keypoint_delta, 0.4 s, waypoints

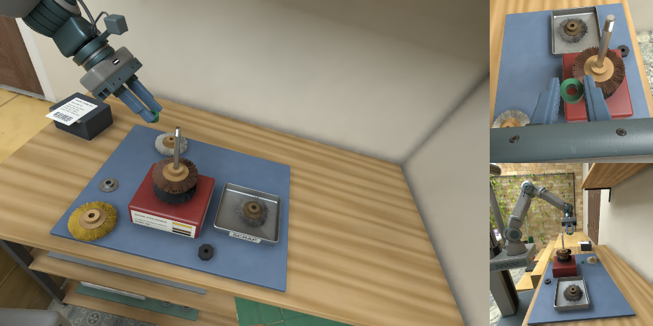R -123 338 444, 73 67 -12, -16 0 -99, 25. Camera 605, 16 70 70, 98 -22 0

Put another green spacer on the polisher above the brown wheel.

R539442461497499474505499523
